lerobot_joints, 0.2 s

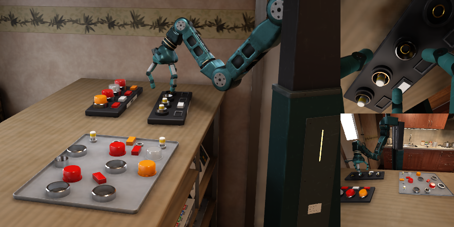R joints -34 34 103 25 -103 153, 450 307 936, 0 0 -100, -26 -96 0, 83, tips 0 -49 152, 43 25 153, -44 25 152. Torso joints 626. Base. Camera -1273 780 1405, 91 -26 -31, -28 -96 -1
{"j1.pos": -34.2, "j2.pos": 34.3, "j3.pos": 103.2, "j4.pos": 25.5, "j5.pos": -103.3, "j6.pos": 153.0, "grip.pos": 56, "thumb_x.pos": 0.0, "thumb_y.pos": -49.4, "thumb_z.pos": 152.4, "index_x.pos": 43.3, "index_y.pos": 25.0, "index_z.pos": 152.5, "middle_x.pos": -43.7, "middle_y.pos": 25.3, "middle_z.pos": 152.3, "t1.pos": 625.6, "forward.pos": 0.0, "left.pos": 0.0, "turn_left.pos": 0.0}

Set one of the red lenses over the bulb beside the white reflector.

{"j1.pos": -39.6, "j2.pos": 34.0, "j3.pos": 106.4, "j4.pos": 27.6, "j5.pos": -106.8, "j6.pos": 152.6, "grip.pos": 57, "thumb_x.pos": 0.0, "thumb_y.pos": -49.0, "thumb_z.pos": 152.4, "index_x.pos": 43.6, "index_y.pos": 25.4, "index_z.pos": 152.6, "middle_x.pos": -43.7, "middle_y.pos": 24.9, "middle_z.pos": 152.4, "t1.pos": 625.5, "forward.pos": 0.0, "left.pos": 0.0, "turn_left.pos": 0.0}
